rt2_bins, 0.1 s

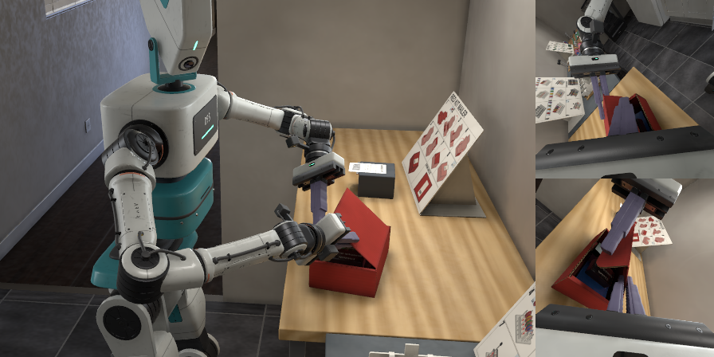R 509 -96 125, 43 82 -37, 67 -2 74, 6. L 433 -68 142, 13 -78 -62, -80 29 -53, 0. Base. Camera 572 -1452 830, -17 91 -38, 98 19 1

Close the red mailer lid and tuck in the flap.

0 126 128 125 128 116 129 255 127 128 121 129 125 126 255 128 128 128
